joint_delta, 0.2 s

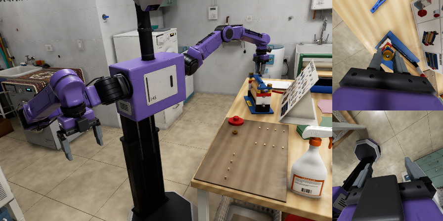R joints 114 118 96 132 -5 -163 90, 258 -460 270, 0 0 -100, 0 -100 0, 94. L joints 161 57 -64 51 21 -84 -160, 207 819 191, 0 0 -100, 94 -33 0, 33. Torso joints 803. Base. Camera 908 -674 661, -68 60 -42, 69 72 -9

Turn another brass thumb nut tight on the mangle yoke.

R499499501499501500500500 L434484478501590502767500 B500500500
